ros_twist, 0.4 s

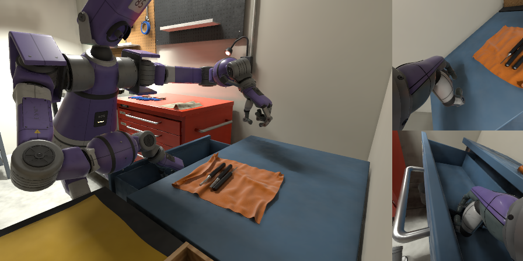R 318 127 733, -18 13 -98, 61 80 0, 2, tips 18 34 106, 20 56 108, 7 45 64, -10 42 57. L 559 306 962, 0 0 -100, -99 14 0, 15, tips 17 -25 106, 17 -68 108, 7 -44 75, -10 -40 66. Base. Camera 865 -380 1156, -62 73 -28, 76 65 1

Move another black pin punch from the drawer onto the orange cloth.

right_twist: {linear: {x: 0.060, y: -0.006, z: 0.113}, angular: {x: -0.01, y: 0.02, z: -0.42}}
right_gripper: {position: 0.000}
right_thumb: {thumb_x: 0.000, thumb_y: 0.000, thumb_z: 0.000}
right_index: {index_x: 0.000, index_y: -0.003, index_z: -0.001}
right_middle: {middle_x: 0.000, middle_y: 0.001, middle_z: -0.003}
right_ring: {ring_x: 0.000, ring_y: 0.003, ring_z: -0.003}
left_twist: {linear: {x: 0.000, y: 0.000, z: 0.000}, angular: {x: 0.00, y: 0.00, z: 0.00}}
left_gripper: {position: 0.016}
left_thumb: {thumb_x: 0.000, thumb_y: 0.000, thumb_z: 0.000}
left_index: {index_x: 0.000, index_y: 0.000, index_z: 0.000}
left_middle: {middle_x: 0.000, middle_y: 0.000, middle_z: 0.000}
left_ring: {ring_x: 0.000, ring_y: 0.000, ring_z: 0.000}
cmd_vel: {linear: {x: 0.000, y: 0.000}, angular: {z: 0.000}}
